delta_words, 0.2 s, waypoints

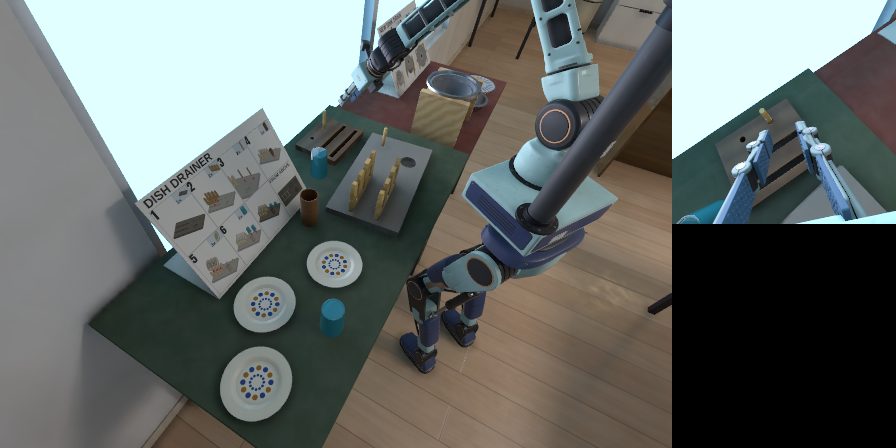R 71 628 1078, -36 82 45, 78 0 63, 36. Base. Camera 796, 3 77 64, 100 -4 0

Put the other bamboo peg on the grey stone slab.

R left 46 up 1 away 22 cw 2 open 1
